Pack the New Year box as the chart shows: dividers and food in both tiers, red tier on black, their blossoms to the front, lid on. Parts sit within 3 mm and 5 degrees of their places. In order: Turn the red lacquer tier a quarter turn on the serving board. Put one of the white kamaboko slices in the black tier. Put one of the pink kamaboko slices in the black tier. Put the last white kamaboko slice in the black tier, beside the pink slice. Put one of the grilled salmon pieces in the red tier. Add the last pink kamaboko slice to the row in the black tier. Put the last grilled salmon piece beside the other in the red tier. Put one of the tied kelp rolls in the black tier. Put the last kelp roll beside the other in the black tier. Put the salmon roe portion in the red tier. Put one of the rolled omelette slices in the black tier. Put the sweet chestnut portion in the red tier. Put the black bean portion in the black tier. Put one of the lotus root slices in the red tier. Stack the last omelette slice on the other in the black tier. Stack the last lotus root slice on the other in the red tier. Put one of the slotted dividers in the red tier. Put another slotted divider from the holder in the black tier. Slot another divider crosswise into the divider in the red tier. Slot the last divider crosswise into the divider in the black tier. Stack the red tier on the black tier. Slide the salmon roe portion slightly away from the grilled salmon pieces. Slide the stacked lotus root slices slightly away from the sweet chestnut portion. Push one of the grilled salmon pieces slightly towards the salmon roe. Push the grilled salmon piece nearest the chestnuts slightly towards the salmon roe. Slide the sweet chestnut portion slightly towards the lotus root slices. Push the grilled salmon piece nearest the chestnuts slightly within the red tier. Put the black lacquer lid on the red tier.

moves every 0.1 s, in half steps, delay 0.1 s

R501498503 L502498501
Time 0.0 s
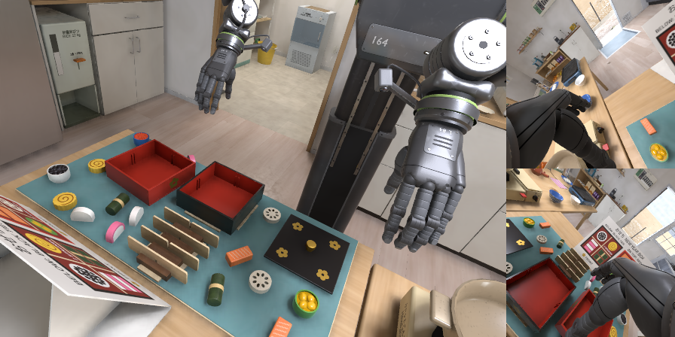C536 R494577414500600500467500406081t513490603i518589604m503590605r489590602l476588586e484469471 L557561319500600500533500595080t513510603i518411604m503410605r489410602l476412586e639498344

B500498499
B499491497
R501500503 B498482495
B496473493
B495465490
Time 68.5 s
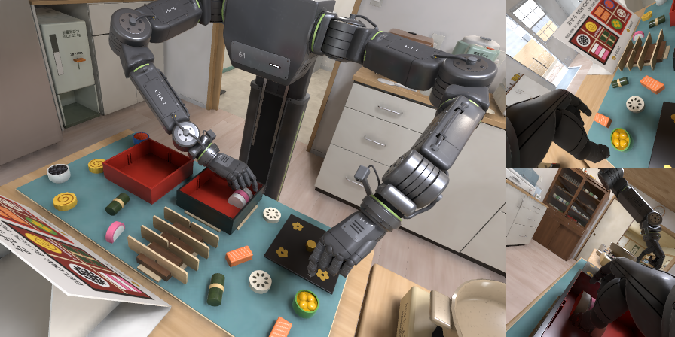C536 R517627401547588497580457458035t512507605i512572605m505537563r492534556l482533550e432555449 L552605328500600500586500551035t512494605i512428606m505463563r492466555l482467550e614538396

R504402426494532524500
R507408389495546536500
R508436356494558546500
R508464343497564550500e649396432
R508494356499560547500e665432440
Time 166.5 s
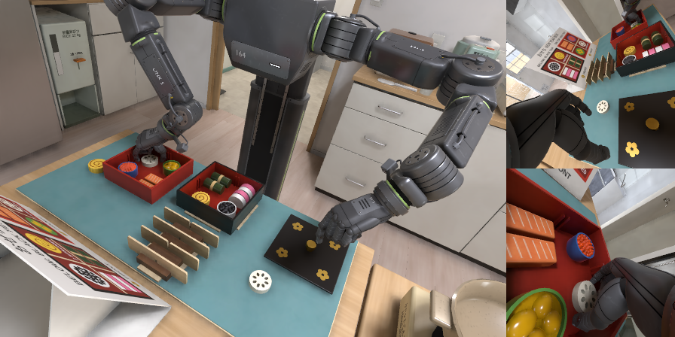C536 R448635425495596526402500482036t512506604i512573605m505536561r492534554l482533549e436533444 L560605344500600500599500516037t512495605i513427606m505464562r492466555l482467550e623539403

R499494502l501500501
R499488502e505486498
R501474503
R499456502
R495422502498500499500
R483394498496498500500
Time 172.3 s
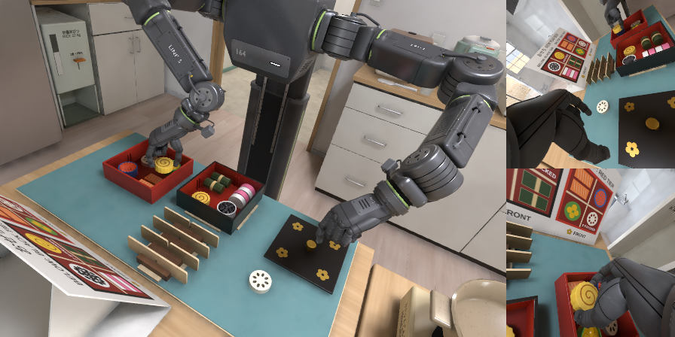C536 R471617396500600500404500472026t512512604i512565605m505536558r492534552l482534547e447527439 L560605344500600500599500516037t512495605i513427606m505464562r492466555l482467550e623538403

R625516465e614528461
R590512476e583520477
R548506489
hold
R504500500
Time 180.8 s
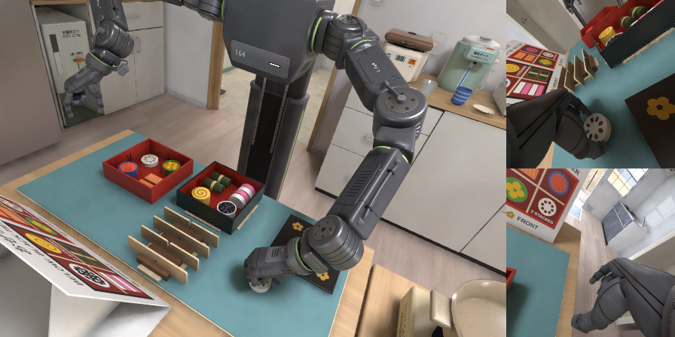C536 R406605428500600500419500441037t512505604i513573605m505536563r492534555l482533550e400529507 L528635339499600500597501476026t512488605i512433605m505463559r492466553l482467547e586555385

L429426578500524500500
L404416606500532500500
L387422624500538500500
L378438633500540500500e454464485
L377460637501542498500e428474483
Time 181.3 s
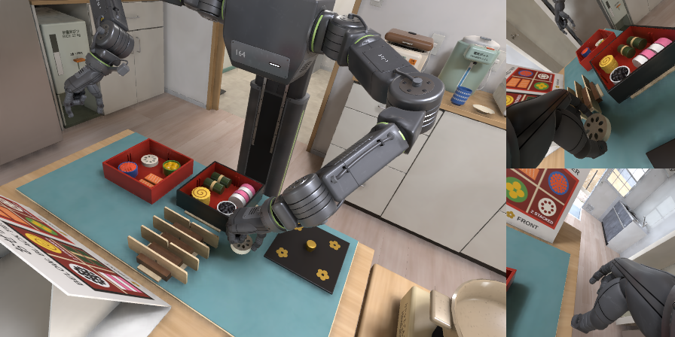C536 R406605428500600500419500441037t512505604i513573605m505536563r492534555l482533550e400529507 L512621357500600499591500458026t512487605i513434605m505463558r492465552l482467547e586546384

L377478637503542499500e409486485
L377492637502542501500e400498490
L377496637502542501500e388504495
L377500637500542500500e377508503
L377498637500540500500e368510512
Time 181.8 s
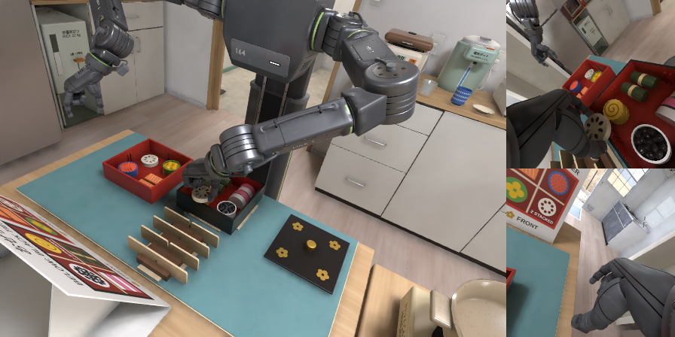C536 R406605428500600500419500441037t512505604i513573605m505536563r492534555l482533550e400528506 L486618384500600500575500434026t512487605i513434605m505463558r492465552l482467547e565544381

L377502637500540500500e360516523
L378506638501540503500e354522536
L380512634501540503500e356528550
L384514632501540503500e357534564
L399514615499534502500e371534569
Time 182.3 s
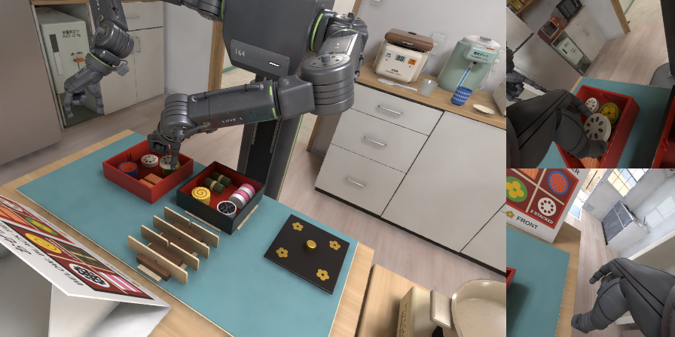C536 R406605428500600500419500441037t512505604i513573605m505536563r492534555l482533550e400528506 L461619411501600500553499415026t512487605i513434605m505463558r492465552l482467547e536548389

L423512589499526502500e404534561
L450506558499516502500e442530544
Le472518524
hold
L501500503
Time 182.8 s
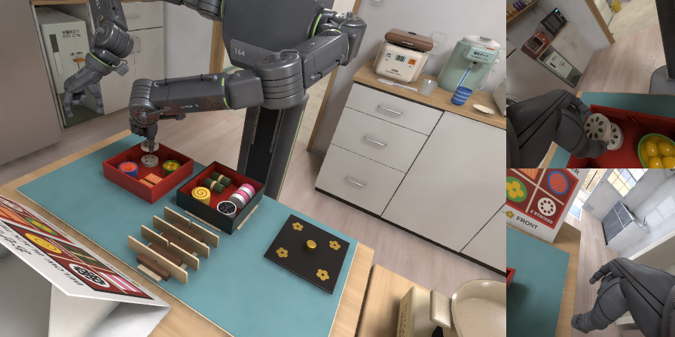C536 R406605428500600500419500441037t512505604i513573605m505536563r492534555l482533550e400528506 L448621426500600500540499408025t512487605i513434605m505463558r492465552l482467547e524553397

L502500501
hold
L502500501t501496500i500504500
L503510499502502501500
L504524497e504536509
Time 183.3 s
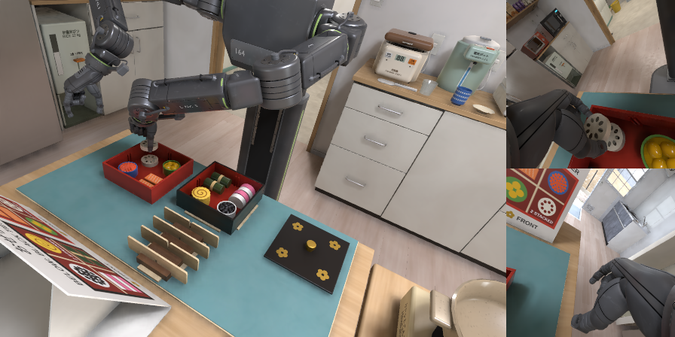C536 R406605428500600500419500441037t512505604i513573605m505536563r492534555l482533550e400528506 L447622426500600500539500408025t513487605i513434605m505463558r492465552l482467547e524553398

L505536498e503552513
L505544498e503556515
L504542500e503550517
L502536501e500540518
L502526501e499530515
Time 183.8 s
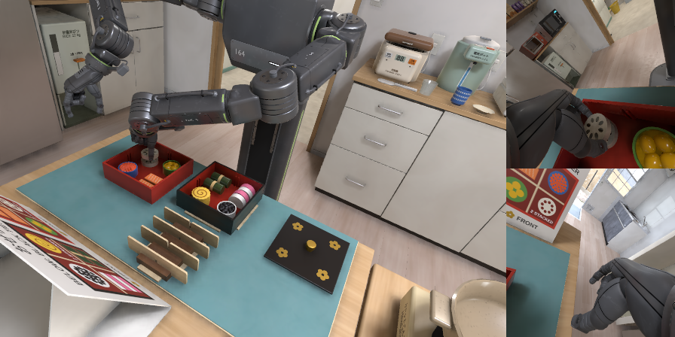C536 R406605428500600500419500441037t512505604i513573605m505536563r492534555l482533550e400528506 L448630426500600501539501408025t513487605i513434605m505463558r492465552l482467547e524563400

L502516501e501522512
hold
L502502501
hold
hold
hold
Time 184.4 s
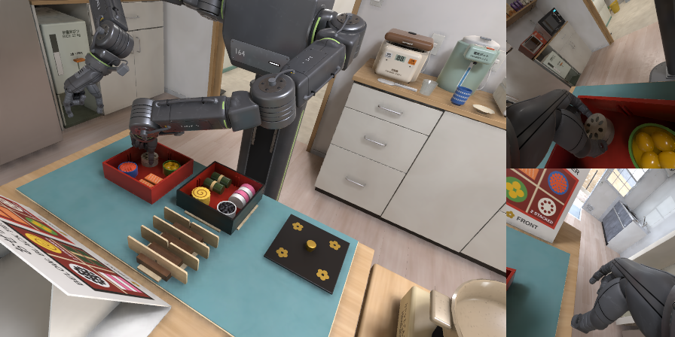C536 R406605428500600500419500441037t512505604i513573605m505536563r492534555l482533550e400528506 L448632426500600500539500408025t513487605i513434605m505463558r492465552l482467547e524566402

hold
L504500500
hold
hold
L504500500
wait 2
Rt500506500i500495500 Lt500498500i500502500
Rt500512500i500489500 Lt501500500i500501500
Rt500512500i500488500 Lt500501500i500499500
Rt500511500i500488500 Lt500502500i500498500
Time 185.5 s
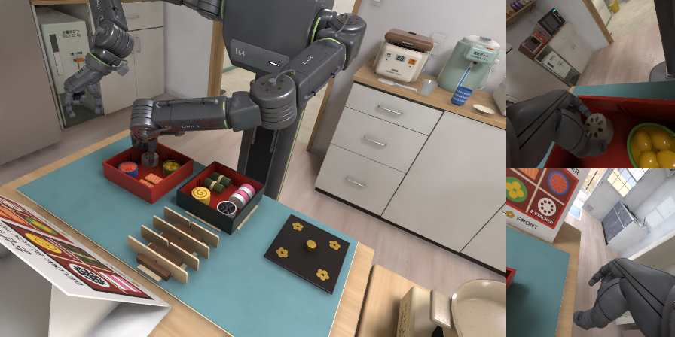C536 R406605428500600500419500441023t512514604i513564605m505536563r492534555l482533550e400528506 L448632425500600500539500408026t513487605i512433605m505463558r492465552l482467547e525566401

Rt500509500i500489500 Lt500503500i500498500
Rt500509500i500495500 Lt500503500i500497500
Rt500503500i500496500 Lt500506500i500495500m500500502r500500501l500500501
Rt500503500 Lm500500503r500500502
Rt500502499i500495499m500500499r500500499 Lm500500503
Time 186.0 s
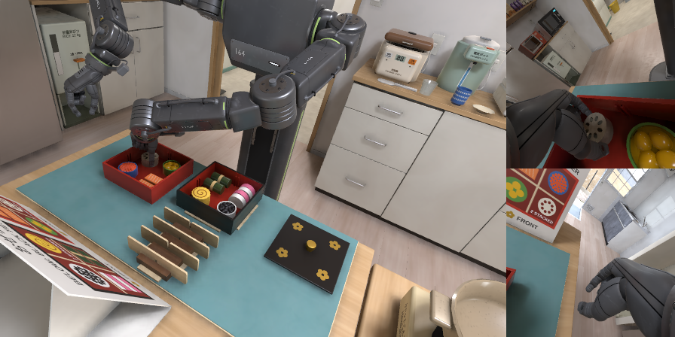C536 R406605428500600500419500441009t513524604i513554606m506536563r492534555l482533550e400528506 L448632425500600500539500408034t513493605i512428605m505464560r492465553l482467548e525566401

Rt500501500i500499500m499500500r499500500 Lm500500502r500500502l500500501
Rt500501500 L504496502l500500501
L504492502m500500501l500500501
L504484500r500501501l501500501e505504498
L508476497500498500500e513502493
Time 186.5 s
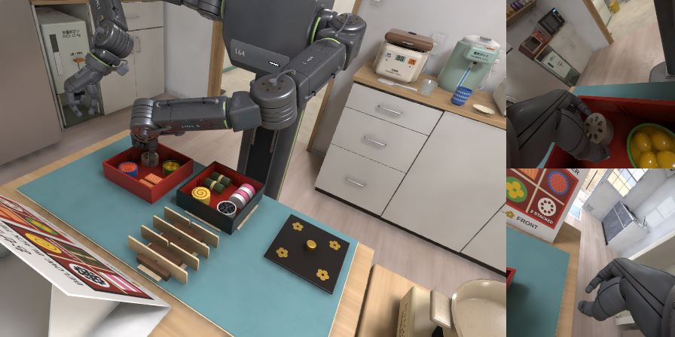C536 R406605428500600500419500441007t513525604i513553606m505536562r491534555l482533550e400528506 L448631425500600500539500408036t513495605i512427605m505464562r492466555l482467549e525566401

R511498492500498500500 L527458487500492500500
R524498479500496500500e500512478 L557436471500480500500
R550498449499492502500e504510439 L592414451500468500500
R580498417499486502500 L626400434500456500500
R606498388499480502500 L647394422502450501500
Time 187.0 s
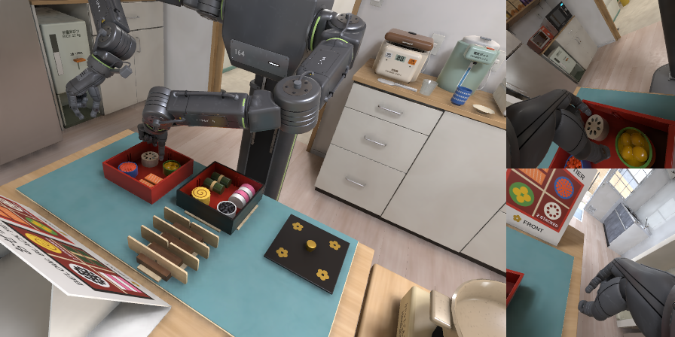C536 R412605421500600500422500438007t513525604i513553606m505536562r491534555l482533550e401529498 L460618419499600499552500415036t513495605i512427605m505464562r492466555l482467550e542559389

R622500371500478500500e546496344 L659392417503446499500
R630500364500476500500 L662400416503444499500e701432470
R631504362500476500500 L662414416501444498500e698436495
R631514362498476499500 L662438416501444498500e694450520
R631530360498476499500 L661464418502444496500e681470541
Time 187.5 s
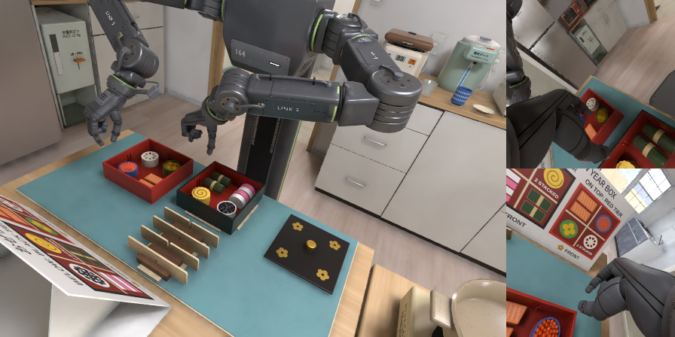C536 R436606394500600501433501426007t513525604i513553606m505536562r491534555l482533550e413529467 L492600401499600499581500441036t513495605i512427605m505464562r492466555l482467550e583546383

R631548360498476499500 L662486416504444497500e674480559
R631560360498476499500 L660502415501444498500e662484574
R628566363497476501500 L657518416501444498500
R626566367496476500500 L653532420501446498500
R611558384496478500500 L634538431501452498500
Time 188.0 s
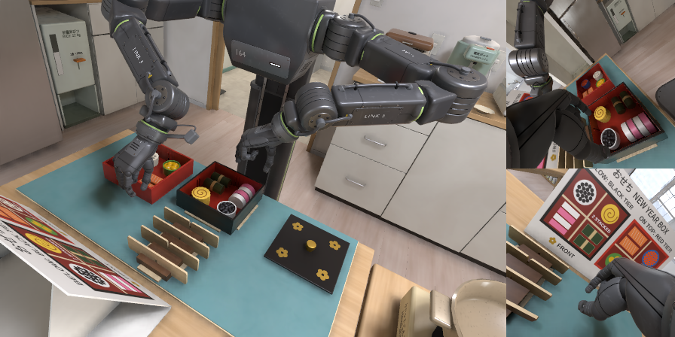C536 R463618365500600502446501416007t513525604i513553606m505536562r491534555l482533550e438542443 L523600384499600500597501476036t513495605i512427605m505464562r492466555l482467550e615543397

R586546411496482500500e618584457 L603536447501464498500
R553530444e579564482 L566524468499476497500
L532512485
R505506491
hold
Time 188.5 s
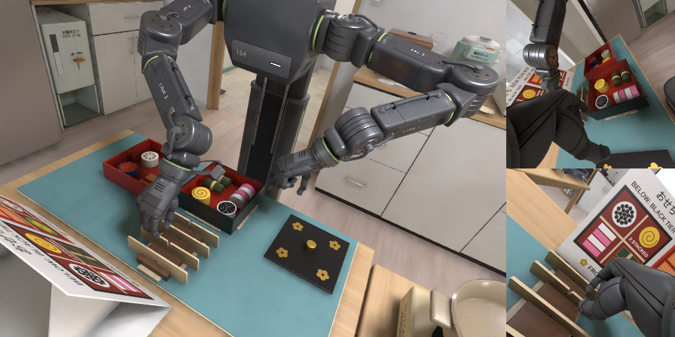C536 R474624353500600501452501412007t513525604i513553606m505536562r491534555l482533550e453553437 L538605376500600500600500494036t513495605i512427605m505464562r492466555l482467550e624542405

hold
hold
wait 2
L496498503
R496498503 L495498504
hold
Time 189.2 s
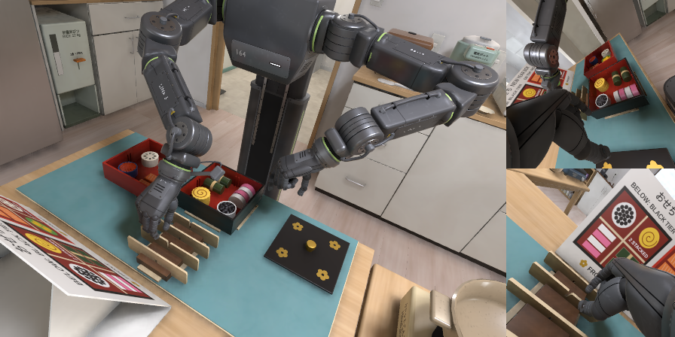C536 R474624352500600500453500412007t513525604i513553606m505536562r491534555l482533550e453553437 L538605376500600500600500494036t513495605i512427605m505464562r492466555l482467550e624542405

hold
L498498504
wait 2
R500508504
R499516506
R499526506e508530506
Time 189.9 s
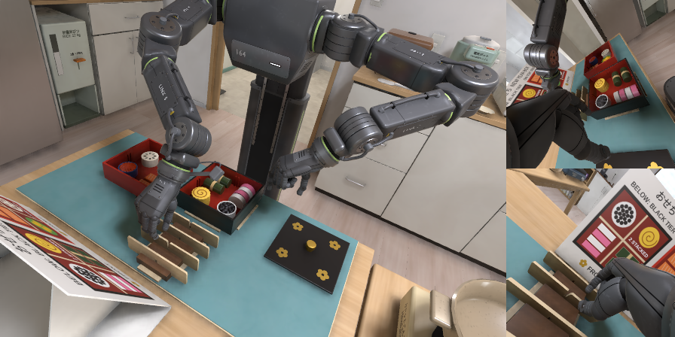C536 R474625353500600500453500412007t513525604i513553606m505536562r491534555l482533550e453554437 L537605376500600500600500494036t513495605i512427605m505464562r492466555l482467550e624542405

R499528506e510536507
R498524504e510534507
R498518504e509526505
hold
hold
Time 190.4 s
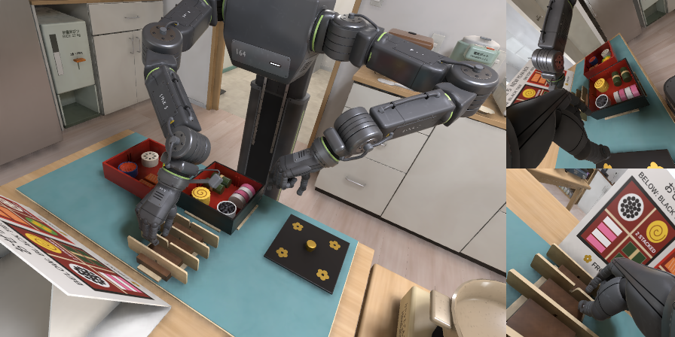C536 R474630353500600500452500412007t513525604i513553606m505536562r491534555l482533550e455560439 L537605376500600500600500494036t513495605i512427605m505464562r492466555l482467550e624542405

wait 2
Rt500504500i500494500m501500500
hold
Rt500504500i501494500
Rt500504500i501493499
Rt500504500
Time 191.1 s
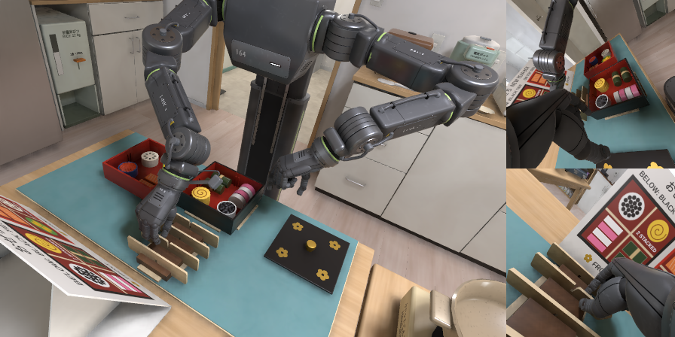C536 R474630353500600500453500412000t513529604i514547606m506536562r491534555l482533550e455560439 L537605376500600500600500494036t513495605i512427605m505464562r492466555l482467550e624542405

Rt500504500
R501496503t500502499
R501492503t500506498i501494498m500500498r500500498l501501499
R501484503m500500497l501500498e498506504
R498474504t500506498i501493498r500500497e492498503
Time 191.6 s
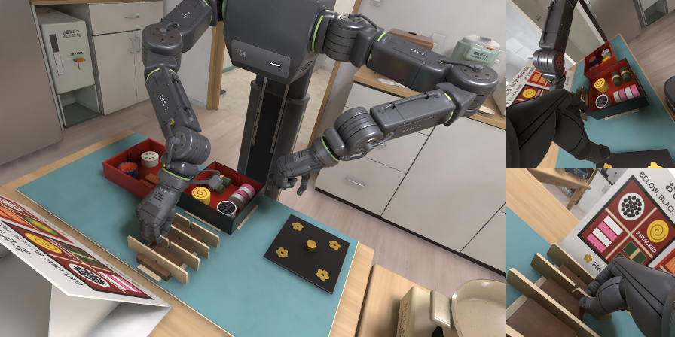C536 R474630353499600500453500412000t513531604i514544606m506536561r491534555l482533549e454560439 L537605376500600500600500494036t513495605i512427605m505464562r492466555l482467550e624542405

R498468504m500500497l500500498e487488503
R498466504m500500497r500500498l500500498
R496460512499500497500r500500498
R489448526
R477440554t501506498m500501498r500501498l500501499
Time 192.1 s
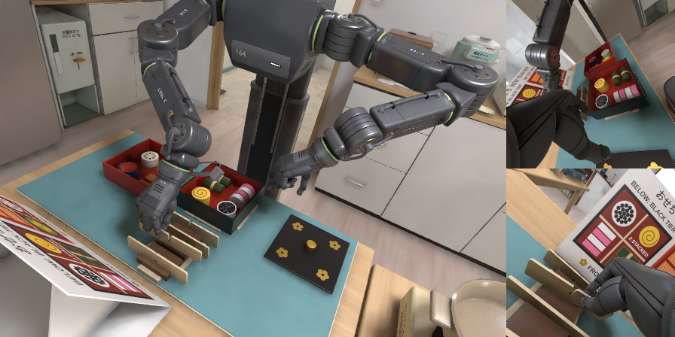C536 R474623353500600500452500412000t512531604i514544606m506537557r491534551l482533546e449556440 L537605376500600500600500494036t513495605i512427605m505464562r492466555l482467550e624542405

R462442584498502499500
R452454612496502498500e382464561
R443472630496502498500
R440486640496502498500
R439496642
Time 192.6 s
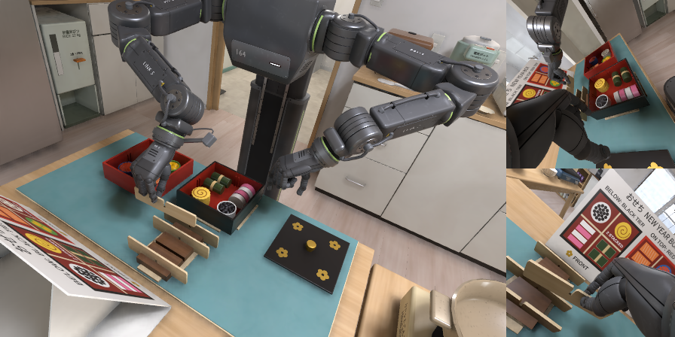C536 R466614372501600497452497412000t512531604i514544606m506538555r491535550l482534545e426550452 L537605376500600500600500494036t513495605i512427605m505464562r492466555l482467550e624542405

R439498642499504497500e405490602
R439500642499504497500e413488609
R440500640
R442502636498502499500
R450500620498502499500
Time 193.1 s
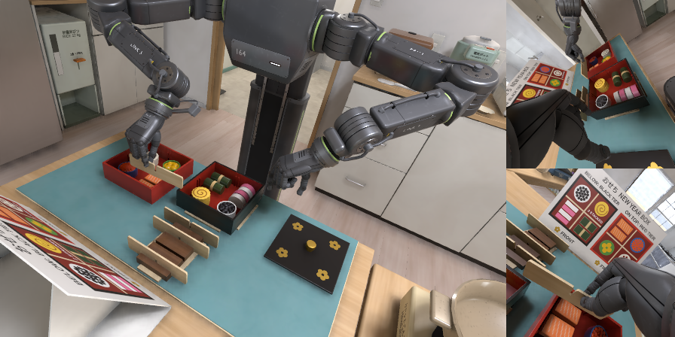C536 R453614400502600494450496414000t512531604i514544606m506538555r491535550l482534545e409549474 L537605376500600500600500494036t513495605i512427605m505464562r492466555l482467550e624542405

R461500595498502499500
R475500562
R487502534
hold
hold
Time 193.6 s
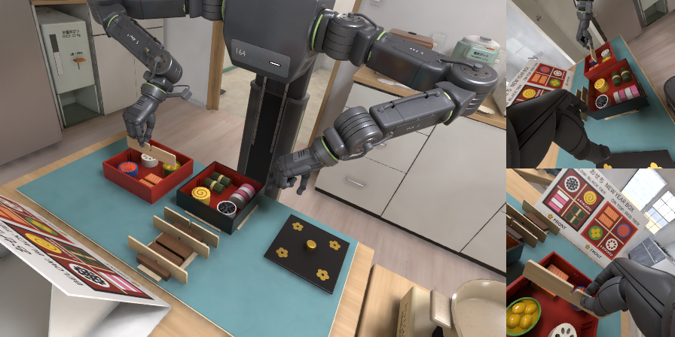C536 R447614415502600493449495414000t512531604i514544606m506538555r491535550l482534545e404549487 L537605376500600500600500494036t513495605i512427605m505464562r492466555l482467550e624542405

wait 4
R502500501
hold
hold
Rt502505499
hold
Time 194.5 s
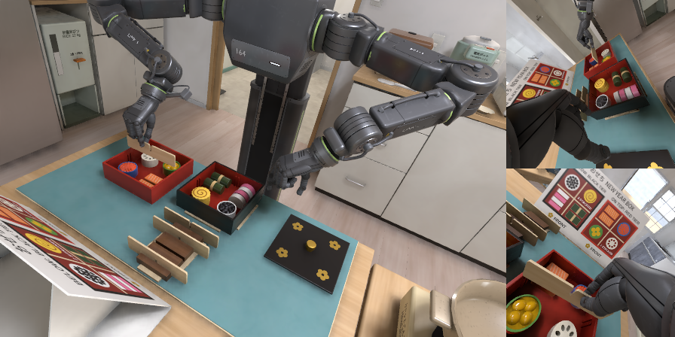C536 R447614415502600493449495414000t512531604i514544606m506538555r491535550l482534545e404549487 L537605376500600500600500494036t513495605i512427605m505464562r492466555l482467550e624542405

hold
R498510504489508495500
R496520503479514492500
R496524503e500524513
R496522503488508496500e501518507
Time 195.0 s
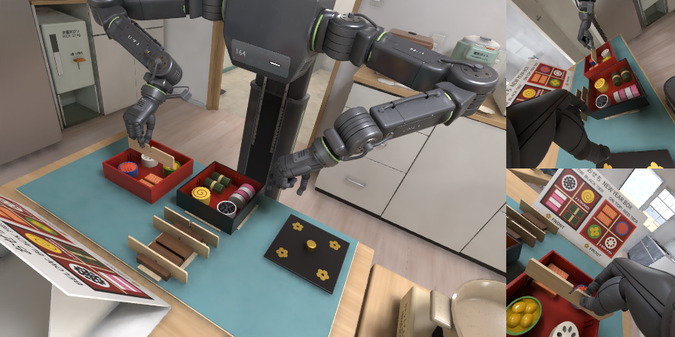C536 R447616415504599487445492417000t513531605i514544606m506538555r491535550l482534545e404552489 L537605376500600500600500494036t513495605i512427605m505464562r492466555l482467550e624542405

R495514504e501508503
R495508504e499500502
R498504504499500502500e501500498
R499502502502500505500
R502502501504500506500
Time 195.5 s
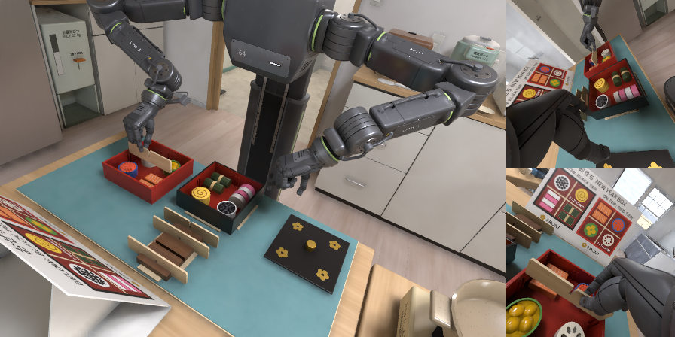C536 R446618415504599484443489418000t513531605i514544606m506538555r491535550l482534545e404553489 L537605376500600500600500494036t513495605i512427605m505464562r492466555l482467550e624542405

R502502501504500506500
hold
R502500501
hold
hold
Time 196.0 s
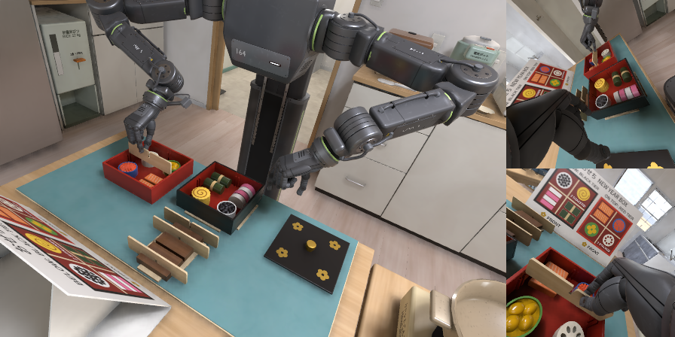C536 R447619415501599486444489418000t513531605i514544606m506538555r491535550l482534545e404553487 L537605376500600500600500494036t513495605i512427605m505464562r492466555l482467550e624542405

R500500500504496500500
R500500500506492501500
R500500500506492501500
R502500501504494500500
R501500503
hold
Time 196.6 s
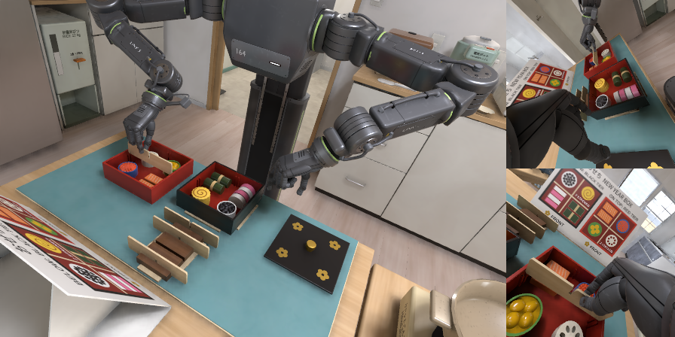C536 R447619415502599489447492416000t513531605i514544606m506538555r491535550l482534545e404552487 L537605376500600500600500494036t513495605i512427605m505464562r492466555l482467550e624542405

R499498502
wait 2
R499502502500498500500
R499506502
R499510502
R499510502
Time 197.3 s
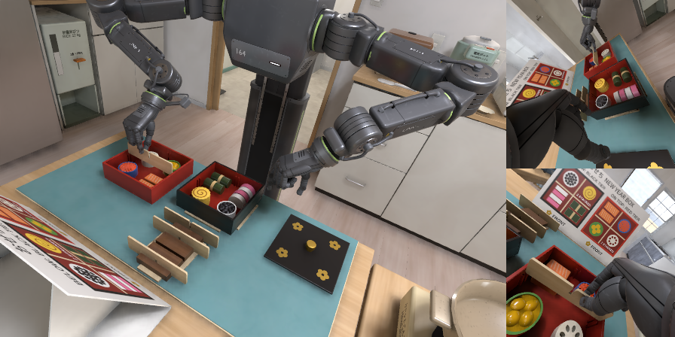C536 R446620415502599490448492415000t513531605i514544606m506538555r491535550l482534545e404552487 L537605376500600500600500494036t513495605i512427605m505464562r492466555l482467550e624542405

hold
hold
hold
hold
R501504503
R501510503503500499500
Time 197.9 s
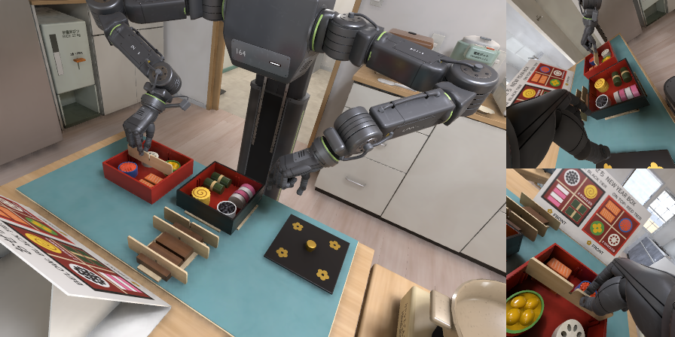C536 R446621415502599490448492415000t513531605i514544606m506538555r491535550l482534545e404553487 L537605376500600500600500494036t513495605i512427605m505464562r492466555l482467550e624542405

R501520503
R499524502
R499528502
R499526502
R501524503
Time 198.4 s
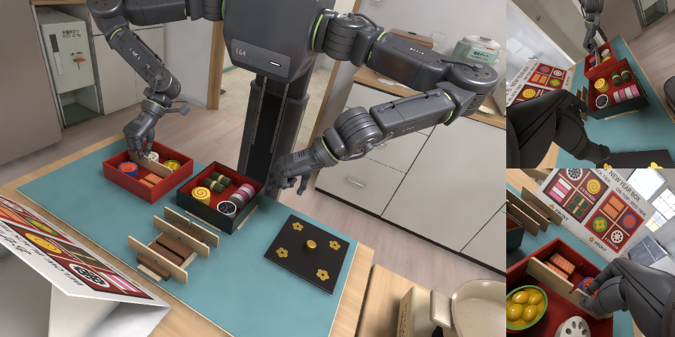C536 R446626415502600491448494415000t513531605i514544606m506538555r491535550l482534545e405555486 L537605376500600500600500494036t513495605i512427605m505464562r492466555l482467550e624542405

R501518503t500506498
R501512503
hold
hold
hold
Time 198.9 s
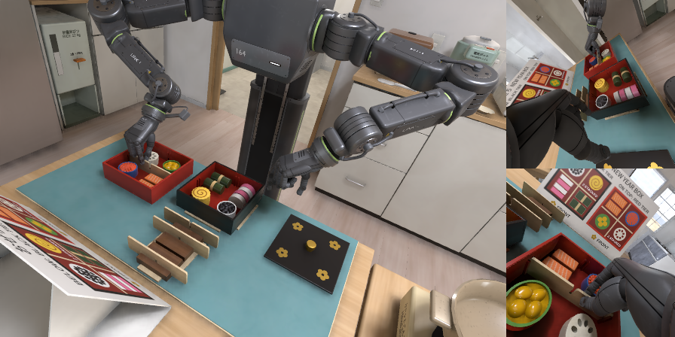C536 R446629415502600491448493415000t513531605i514544606m506538555r491535550l482534545e406557486 L537605376500600500600500494036t513495605i512427605m505464562r492466555l482467550e624542405

Rt501504499i501495498
R499498502t500502500i500498500
Rt500499500i500501500
Rt500499500i500501500
Rt500498500i500502500
Rt500497500i500502500
Rt500495500i499507500m500500501r500500501l500500501
Rt500497500m500499504r500500502l500499502
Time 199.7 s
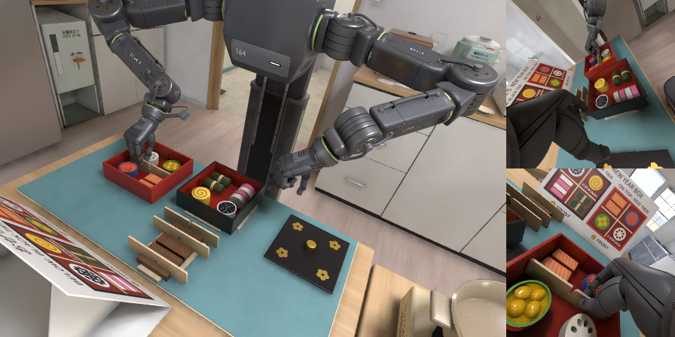C536 R446628415502600491448493415002t513527605i514547606m506538556r491535550l482534545e406557486 L537605376500600500600500494036t513495605i512427605m505464562r492466555l482467550e624542405

Rt500499500m500500502r500500503l501499503
Rt500501500m500499504l501499503
hold
R501494503m500499503r500500502
R501492503l500500501e499488493
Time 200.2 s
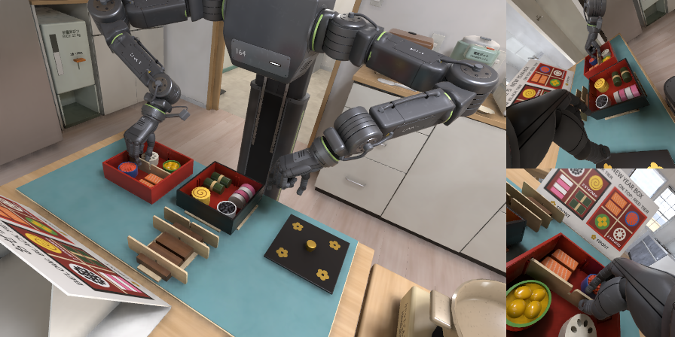C536 R446628415502600491448493415005t513527605i513552606m506536561r491534553l482533549e406557486 L537605376500600500600500494036t513495605i512427605m505464562r492466555l482467550e624542405

R499486502m499500502l500500501e498486495
R500484500e497488496
R504482497r500499501
R509480491
R528474467502498501500
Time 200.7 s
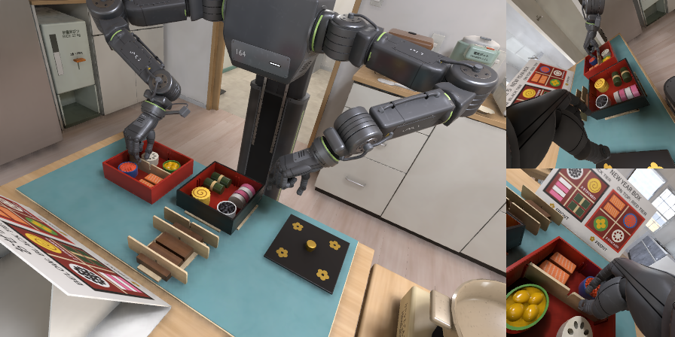C536 R447625414502600491448493415005t513527605i513552606m505536562r492534555l482533550e405555485 L537605376500600500600500494036t513495605i512427605m505464562r492466555l482467550e624542405

R550470438504498502500
R577472402505498503500e557498383
R596480378506496501500e578498365
R609488365506496501500e599500358
R613496362508496502500
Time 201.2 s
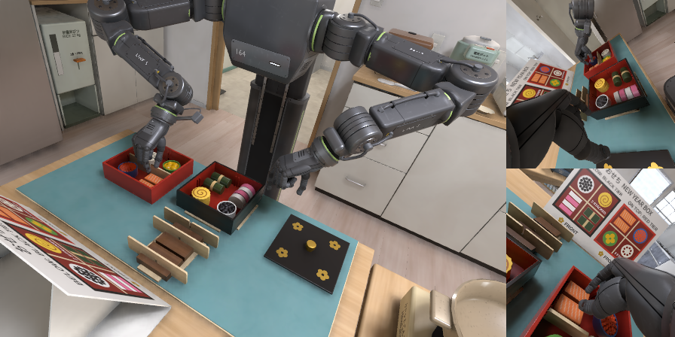C536 R461621395501600495450496414005t513527605i513552606m505536562r492533555l482533550e416554464 L537605376500600500600500494036t513495605i512427605m505464562r492466555l482467550e624542405

R612504364505496503500
R603514373505496503500
R583518399504496502500e614518426
R560516427
R534508459
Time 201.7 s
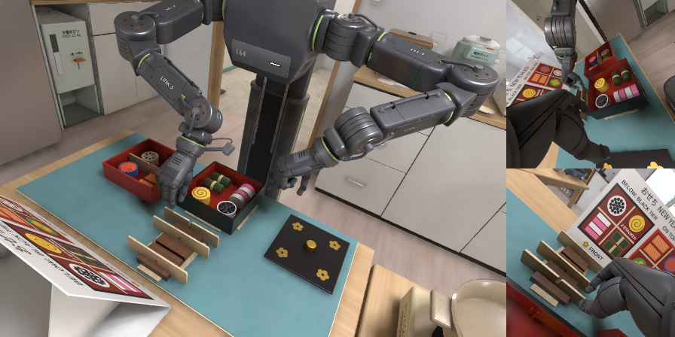C536 R480624371500600501452500412005t513527605i513552606m505536563r492533555l482533550e440557444 L537605376500600500600500494036t513495605i512427605m505464562r492466555l482467550e624542405

hold
hold
hold
hold
R498510504t500499500i500501500
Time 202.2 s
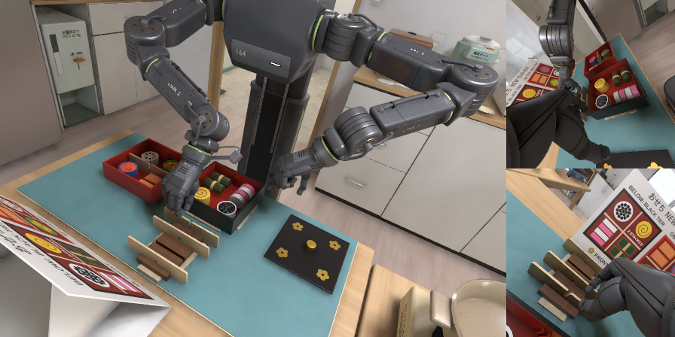C536 R482624368500600500452500412005t513527605i513552606m505536563r492533555l482533550e443558443 L537605376500600500600500494036t513495605i512427605m505464562r492466555l482467550e624542405

R498518504500498500500
R498528504
R499530502
R499526502
R499518502
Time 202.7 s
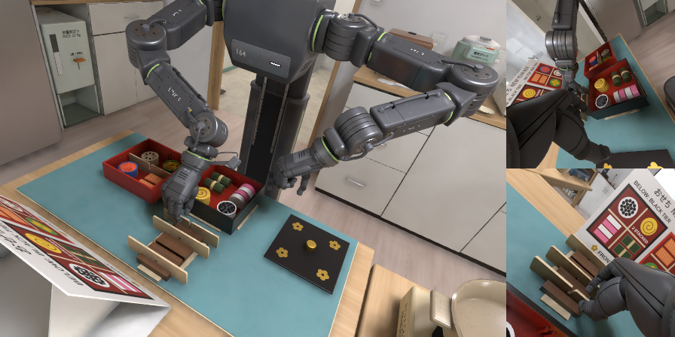C536 R482629368500600500453500412006t513526605i513553606m505536563r492533555l482533550e445561443 L537605376500600500600500494036t513495605i512427605m505464562r492466555l482467550e624542405

hold
hold
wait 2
Rt500506500i500494500
hold
Rt500506500i501493500
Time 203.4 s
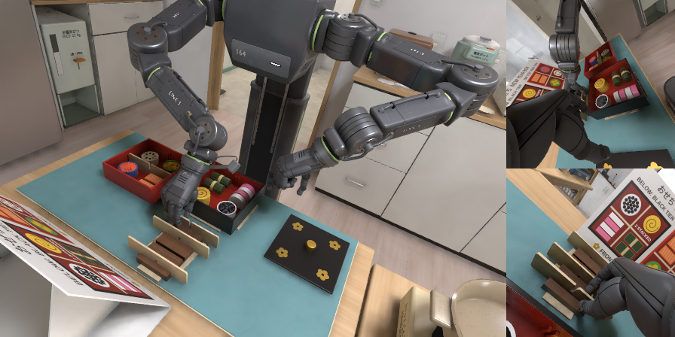C536 R482631368500600500453500412003t513528605i513551606m505536563r492533555l482533550e445562443 L537605376500600500600500494036t513495605i512427605m505464562r492466555l482467550e624542405

Rt500506499i501493499
R498496504t500506500i501494499
R498492504t500503499
R499484502t501506497i501493497m501500498r500501498l500500498
R499474502m501500497r500500497l501500498
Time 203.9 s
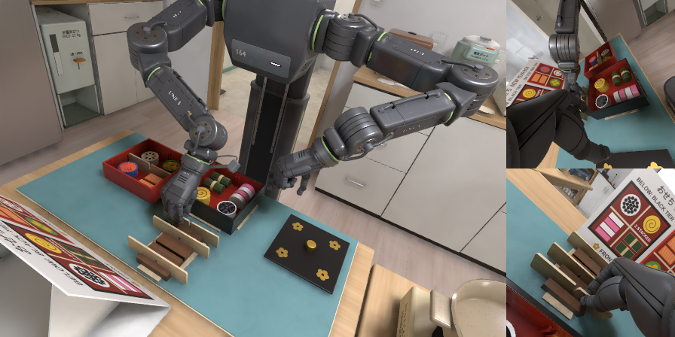C536 R482630369500600500453500412000t512532605i514546606m505536563r492533555l482533550e444561443 L537605376500600500600500494036t513495605i512427605m505464562r492466555l482467550e624542405

R501464503t501509497i502491497
R500458504i501492498m500500497r500500498l501501498
R505442512e486466497
R511422526498502499500m500500497r500500498l500500498e479450496
R528414555496502498500e475430496
